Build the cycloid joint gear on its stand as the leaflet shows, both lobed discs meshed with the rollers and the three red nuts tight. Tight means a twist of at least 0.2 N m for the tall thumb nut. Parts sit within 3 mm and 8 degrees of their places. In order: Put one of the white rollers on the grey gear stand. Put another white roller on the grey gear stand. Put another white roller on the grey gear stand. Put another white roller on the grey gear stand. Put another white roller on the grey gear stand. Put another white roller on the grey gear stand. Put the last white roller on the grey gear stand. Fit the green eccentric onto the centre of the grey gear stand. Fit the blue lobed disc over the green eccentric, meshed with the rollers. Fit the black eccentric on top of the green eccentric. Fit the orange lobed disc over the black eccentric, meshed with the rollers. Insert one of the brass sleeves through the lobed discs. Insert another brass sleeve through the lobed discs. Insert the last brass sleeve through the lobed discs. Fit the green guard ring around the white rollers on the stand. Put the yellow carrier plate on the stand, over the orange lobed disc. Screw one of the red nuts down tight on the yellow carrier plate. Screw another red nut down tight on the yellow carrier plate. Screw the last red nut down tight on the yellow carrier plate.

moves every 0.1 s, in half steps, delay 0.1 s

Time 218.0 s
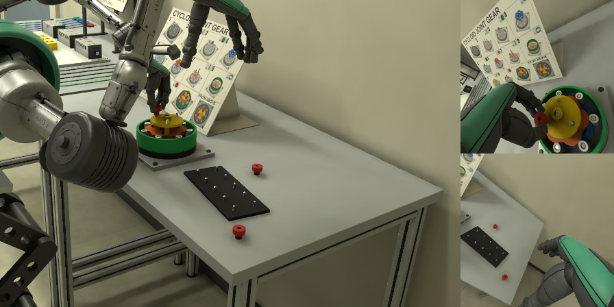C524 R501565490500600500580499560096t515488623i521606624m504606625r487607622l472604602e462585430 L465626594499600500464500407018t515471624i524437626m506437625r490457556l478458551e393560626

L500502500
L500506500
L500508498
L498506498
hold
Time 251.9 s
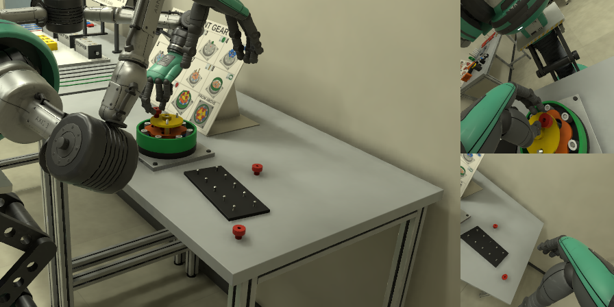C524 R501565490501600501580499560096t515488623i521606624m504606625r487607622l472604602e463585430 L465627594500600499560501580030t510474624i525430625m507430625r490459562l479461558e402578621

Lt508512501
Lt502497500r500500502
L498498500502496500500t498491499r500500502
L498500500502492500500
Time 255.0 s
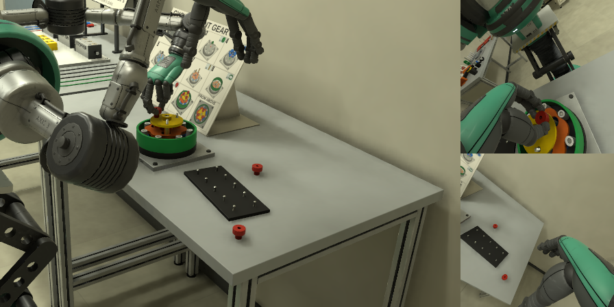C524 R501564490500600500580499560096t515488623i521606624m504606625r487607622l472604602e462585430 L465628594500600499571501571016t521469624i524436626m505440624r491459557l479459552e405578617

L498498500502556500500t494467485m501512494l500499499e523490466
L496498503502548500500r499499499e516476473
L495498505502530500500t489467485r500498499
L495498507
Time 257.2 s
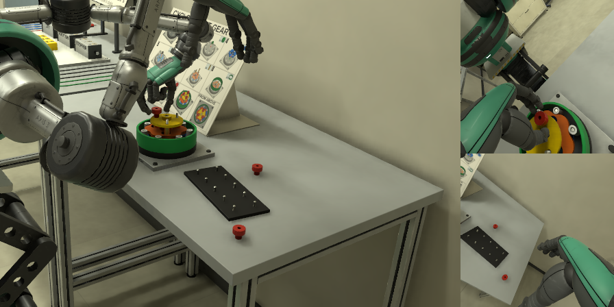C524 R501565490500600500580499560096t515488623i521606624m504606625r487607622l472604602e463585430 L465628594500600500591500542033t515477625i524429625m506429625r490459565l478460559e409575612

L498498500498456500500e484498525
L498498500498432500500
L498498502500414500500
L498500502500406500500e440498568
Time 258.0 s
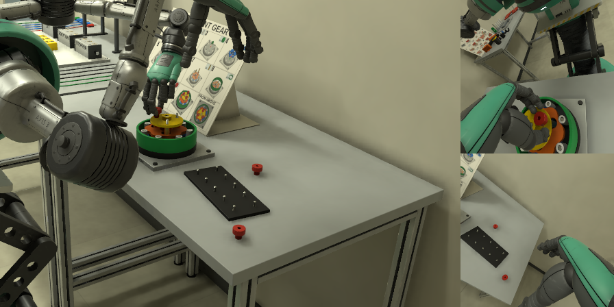C524 R501564490501600500580499560096t515488623i521606624m504606625r487607622l472604602e463585430 L464628595500600500529500596033t515477625i524429625m506429625r490460566l478461559e394575628

hold
hold
hold
hold
hold
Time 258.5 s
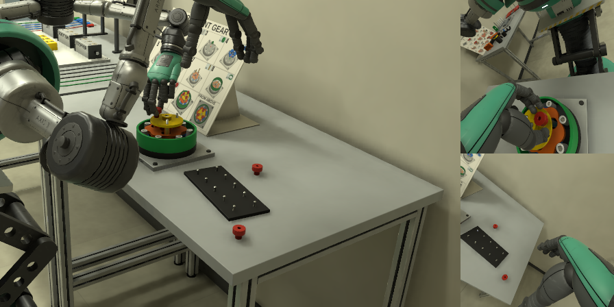C524 R501564490500600500580499560096t515488623i521606624m504606625r487607622l472604602e463585430 L464628595500600500528500596033t515477625i524429625m506429625r490460566l478461559e394575629

hold
Lt500496500i500503500m500503500
Lt500494500i500505500m500505500
hold
Lt500495500i500505500m500505500
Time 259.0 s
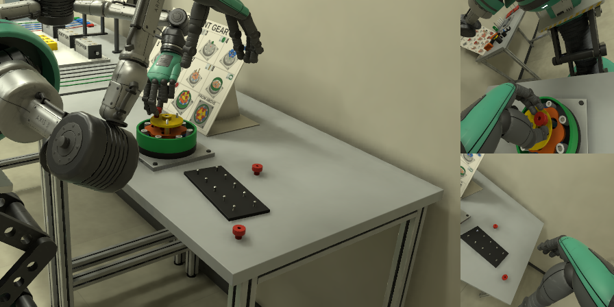C524 R501565490500600500580499560096t515488623i521606624m504606625r487607622l472604602e463585430 L464628595500600500528500596024t515472625i524433625m506433625r490460566l478461559e394575629

Lt500495500i500505500m500505500
Lt500500499i500505500m500505500
Lt500498499i499501500m500501500
Lt501483495i498506498m499506497r500499499l501499499
Lt503470489i498512495m499512494r500500497l501499497
Lt504464484i498516493m499516492
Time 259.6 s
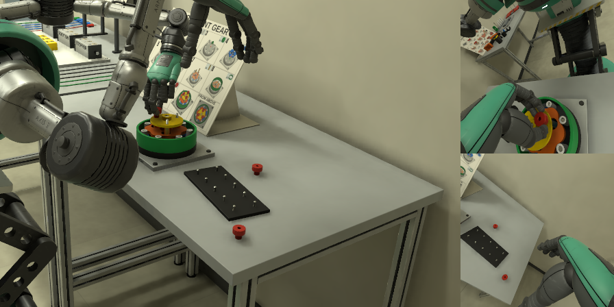C524 R501565490500600500580499560096t515488623i521606624m504606625r487607622l472604602e463585430 L464628595500600500528500596019t515470624i523437625m506436625r490460565l479461559e394575629

L500498500t505466485i498516494r500500497l501500497
Lm500516492r500500497l500500498
Lr500500497l500500498
Lr500500497l500500498
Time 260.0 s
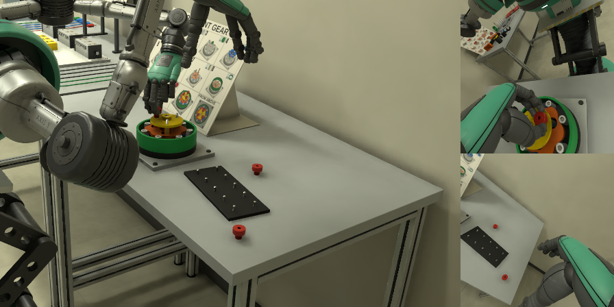C524 R501565490500600500580499560096t515488623i521606624m504606625r487607622l472604602e463585430 L465628595500600500528500596017t515469624i525438625m506436625r490460561l479460555e394575629

hold
Lr500499497l500499498
hold
hold
Lr499499499l500499499
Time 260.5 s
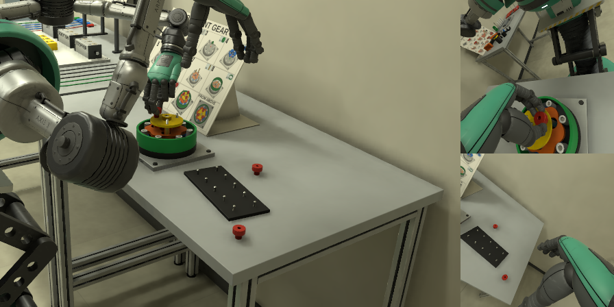C524 R501565490500600500580499560096t515488623i521606624m504606625r487607622l472604602e463585430 L465628595500600500528500596017t515469624i525438625m507437625r490459557l478459552e394575629

L498496498
hold
Lr500498499
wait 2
L498496498500520500500
L498496498500542500500
L500496498500568500500e553498449
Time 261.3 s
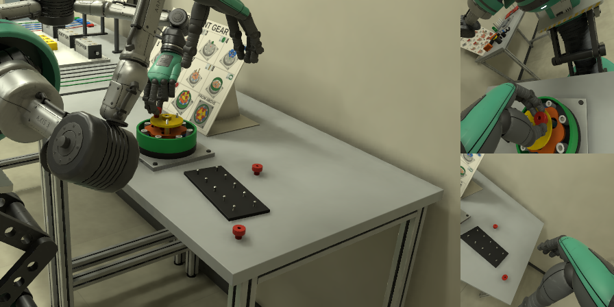C524 R501565490500600500580499560096t515488623i521606624m504606625r487607622l472604602e462585430 L465628595500600500536500593017t516469624i525438625m507437625r490457556l478458551e397575626

L498498498500588500500
L498496500502598500500
L496496501502594502500t497467485i496518493m499513493e545492438
L495496505502562502500t492468485m500511494
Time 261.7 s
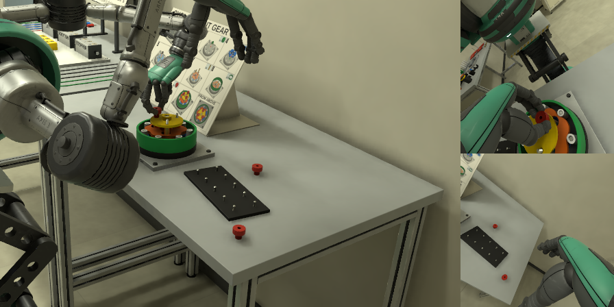C524 R502565490500600500580499560096t515488623i521606624m504606625r487607622l472604602e462585430 L465628594501600499582500557014t527467624i524435625m506440624r490457556l478458551e407575614

L495496505502528502500t488469486i497520493m500510495
Lt485470486
hold
Lt483470486
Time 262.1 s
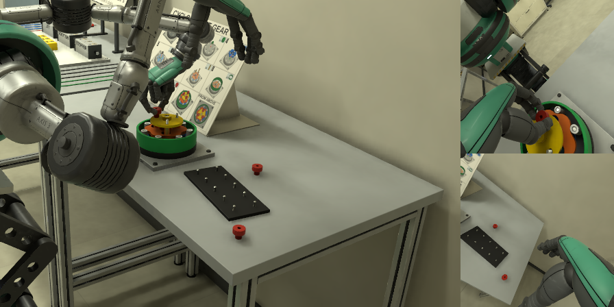C524 R502565490500600500580499560096t515488623i521606624m504606625r487607622l472604602e463585430 L465628594500600499591500541012t529466623i524436625m504442624r490457556l478458551e409574612

R498500502
R501502504500498500500 Lt481470486
R504506510502496502500
R508510513505494503500
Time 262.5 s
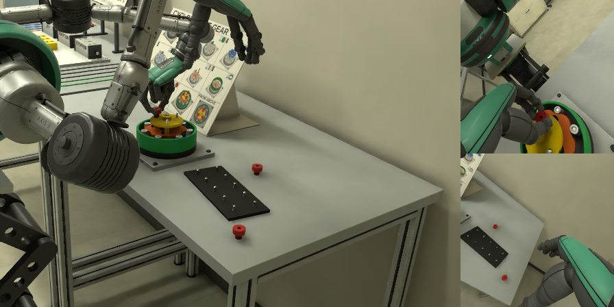C524 R502565491500600501579499561096t515488623i521606624m504606625r487607622l472604602e463585430 L465628594500600500591500541012t527466623i524436625m504442624r490457556l478458551e409574612

R513514518505492505500e505510505
R518518523505490505500e510512511
R521522529507488507500e510514511
R524526535509488507500e512518514
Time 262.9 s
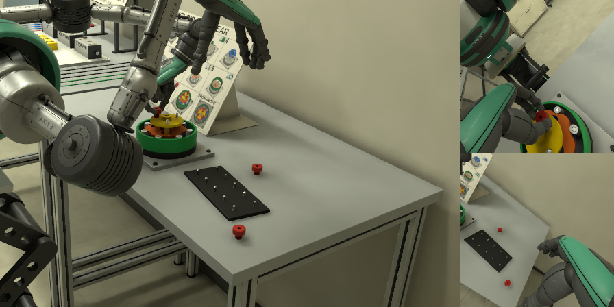C524 R506569495495600505575500567096t515488623i521606624m504606625r487607622l472604602e464587432 L465628594500600500591500541013t527466623i524436625m504442624r490457556l478458551e409574612

R525530541509486507500e515518518
R526532548509484507500e518520521
R527536556509482507500e518518521
R526538563511480506500e521518527 Lt482469485i497518493
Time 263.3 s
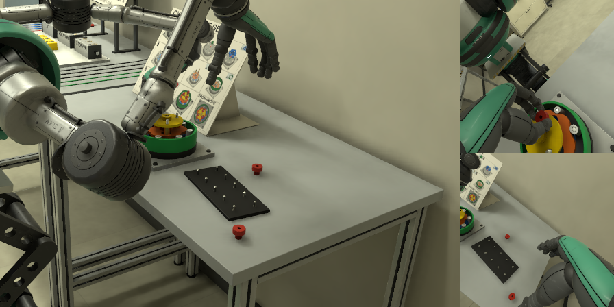C524 R511576505489599510567500574096t515488623i521606624m504606625r487607622l472604602e467590435 L465628594500600500591500541013t527466623i524436625m504442624r490457556l478458551e409574612

R525540569511480506500e523518531
R524542575511480506500e523516533
R521544582509480505500e523510533 L495496505
R518544586509480503500e524506535
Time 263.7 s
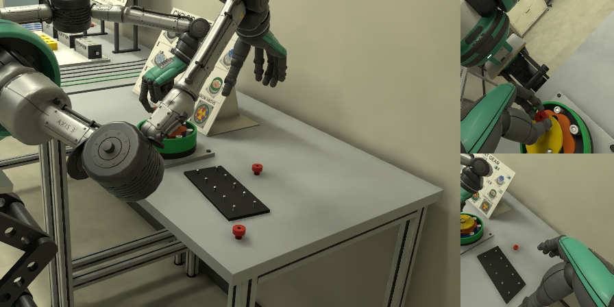C524 R517585520482597514555498583096t515488623i521606624m504606625r487607622l472604602e472593442 L465628594500600500591500541013t526466623i524435625m504442624r490457556l478458551e409574612

R514546587506480501500e524504537
R512546587506480499500e522500535
R510546588504482497500e522494537
R508546586503484495500e522490537
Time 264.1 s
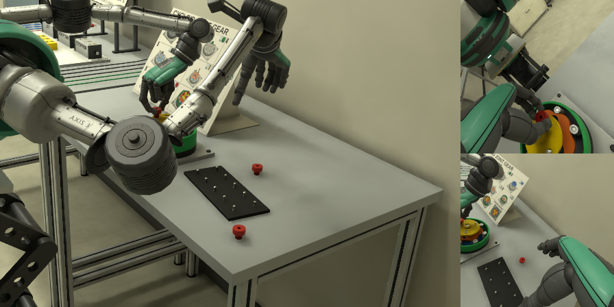C524 R520595537480597514543496590096t515488623i521606624m504606625r487607622l472604602e477593450 L465628594500600499591500541013t526466623i524435625m504442624r490457556l478458551e409574612

R505546580501484494500e520486535
R505544572499484494500e518482534
R505542566499486492500e518480536
R506540560496488488500e515478532
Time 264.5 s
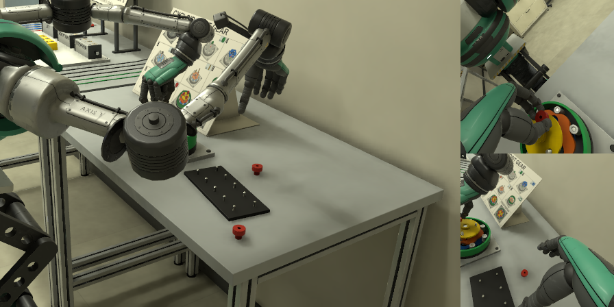C524 R521604552482598511532496594096t515488623i521606624m504606625r487607622l472604602e481589458 L465628594500600499591500541013t526466623i524435625m504442624r490457556l478458551e409574612

R508538551496490486500e513476528
R511534543494492487500e510476525
R512532535494494489500e510474525
R511528529494494489500e507478521
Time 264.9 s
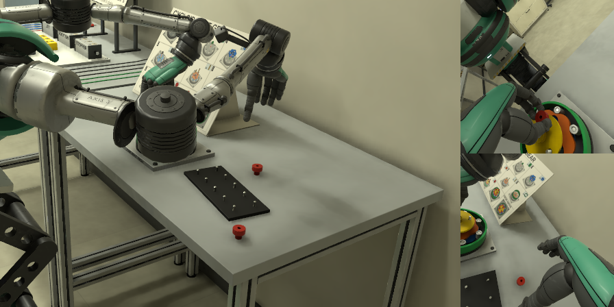C524 R524612561489599506526497596096t515488623i521606624m504606625r487607622l472604602e484584464 L465628594500600499591500541013t526466624i524435625m504442624r490457556l478458551e409574612

R514522522494494487500e505480517
R513518516494496489500e502482512
R512514510496498488500e504482512
R509512507496498490500e504486510
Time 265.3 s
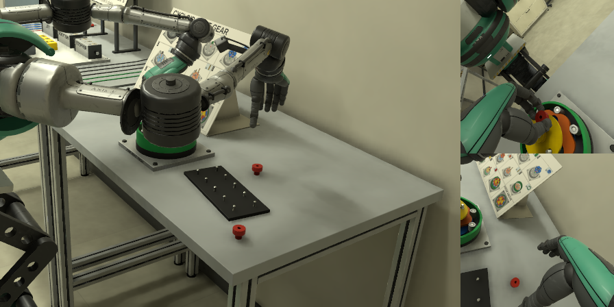C524 R528617564496600502523499597096t515488623i521606624m504606625r487607622l472604602e485580468 L465628594500600499591500541013t526466624i524435625m504441624r490457556l478458551e409574612

R507508505e501490504
R505504503497498496500
hold
R498498500500500498500
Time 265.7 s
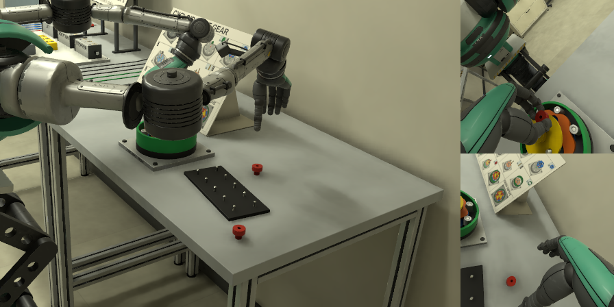C524 R529618565500600500522501598096t515488623i521606624m504606625r487607622l472604602e485579469 L465628594500600499591500541013t526466624i524435625m504441624r490457556l478458551e409574612

hold
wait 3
R496496501
R494494501
hold
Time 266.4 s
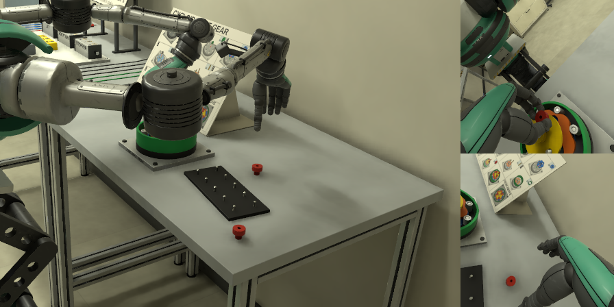C524 R529618565500600500522500598096t515488623i521606624m504606625r487607622l472604602e485579469 L465628594500600499591500541013t526466624i524435625m504441624r490457556l478458551e409574612

hold
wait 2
Ri501500500r500494501l500499500
Ri502500500m501500500r500467498l502482507
Rm502500500r502438474l505451500
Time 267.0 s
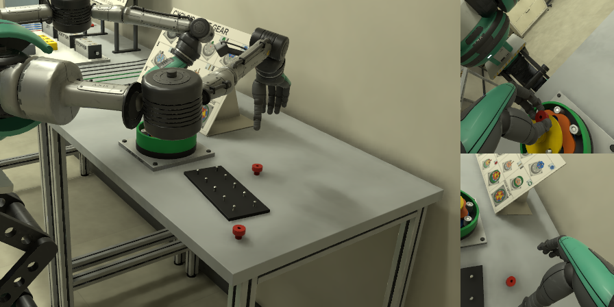C524 R529618565500600500522500598096t515488623i522605624m504606625r487595623l472600604e485579469 L465628594500600499591500541013t526466624i524435625m504442624r490457556l478458551e409574612

Ri502500500m502500500r502445453l507438474
Rr503470452l505457455
Rl503485459
Rl500500480
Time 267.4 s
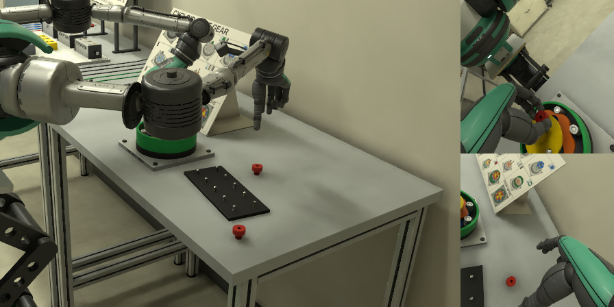C524 R529618565500600500522500598096t515488623i524605624m506606625r490540572l478538566e485579469 L465628594500600499591500541013t526466624i524435625m504442624r490457556l478458551e409574612

hold
Rt500505501i500492501m500495500r500501496l500500498 Lt494483494i499510497m501506497
Rt500510501i500486501m500489500 Lt499498500i500501500m500501500
Rt500512501i500486500m500488500 Lt500501500i500499500m500499500
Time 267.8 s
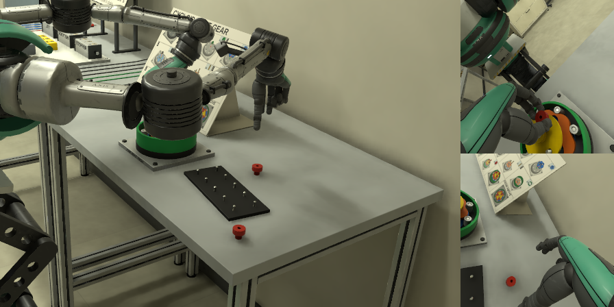C524 R529618565500600500522500598091t515493624i524597626m506601625r490540567l478539560e485579469 L465628594500600499591500541013t528467624i524435625m504442624r490457556l478458551e409574612

Rt500513500i500489500m500488500 Lt499502500i500498500m500497500
Rt500512500i500488500m500488500 Li500497500m500497500
Rt500513500i500487500m500488500 Lt499502500i500497500m500498500
R500500500t500513500i500488500m500488500 Lt495509500i500493500m501491500r500501502l500501502
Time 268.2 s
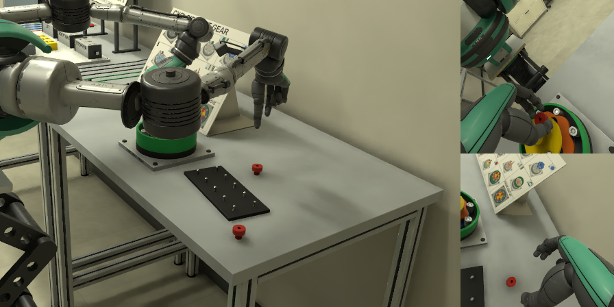C524 R529618565500600500522500598059t515509624i524581625m506585625r490540566l478539560e485579469 L464627595500600500592500540020t527469624i524432626m503438624r490457556l478458551e409574612

Rt500512500i500495500m500488500 Lt492509501m501488501r500500504l500501503
Rt500509500i500495500m500495500 Lt492507501i500497500m502491501r500501504
Rt500502500m500495500 Lt494503500m502497500r500502506l501502504
Rt500498500i500499500m500499500 Lt496501500
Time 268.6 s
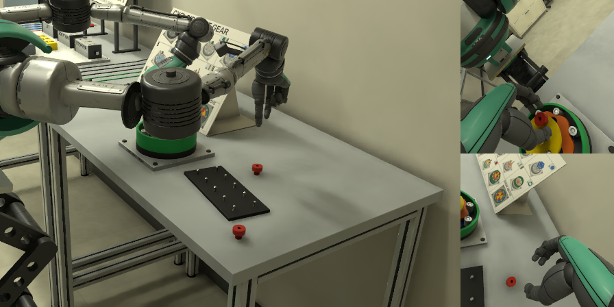C524 R529618565500600500522500598039t515520624i524573625m506575625r490540566l478539560e485579469 L464627595500600500592500540036t518478625i524427626m505427625r490459561l478460555e409574612

Rt500507499i499496499m500494499r500500499l501500499 Lr500501504l501501503
Rt500501500i500499500m500498500r501500500l501500500 Lt498500500
Rt500506499i500497499m500497499l501500500 Lt499500500r500500502l500500502
R498510500t500498500i500502500m500501500 L496488503500494500500
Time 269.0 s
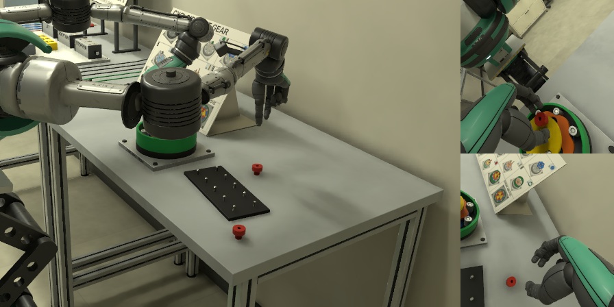C524 R529618565500600500522500598033t515523624i524571625m506571625r491540566l479539559e485579469 L465627595500600500592500540036t515479624i524428626m506428625r490460565l479461558e409574612

R496534503502500500500 L489464510500482500500
R496560503i500502501r499500500 L479452522500466500500
R498578502 L467460532500448500500
R498582500 L458478539498434500500e426484579
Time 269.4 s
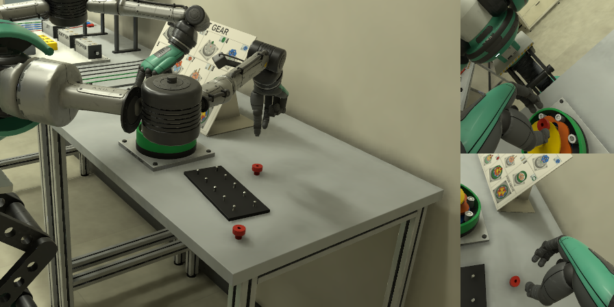C524 R529628566500600501522499598036t515521624i524572625m506572625r490540566l479539559e485583468 L461620598500600501581500559036t515479625i524428626m506428625r490460566l479461559e402571620

R498578500 L454486544498428500500
R498558500 L452490544498428500500
R498532500 L452492542498428500500
L454492542500428500500e398496559
